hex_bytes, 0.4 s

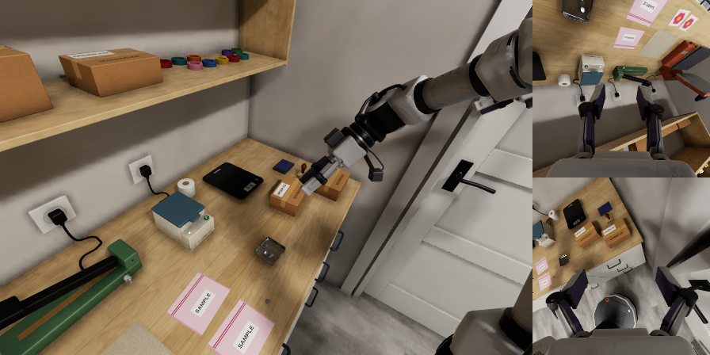R 644 208 678, -54 73 41, 78 26 57, 96. L 124 327 418, -62 76 -17, -11 -30 -95, 48. Camera 659, 6 61 79, 100 -9 0

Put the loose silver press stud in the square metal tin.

8008008008008008000009168C0A187737EEE01970
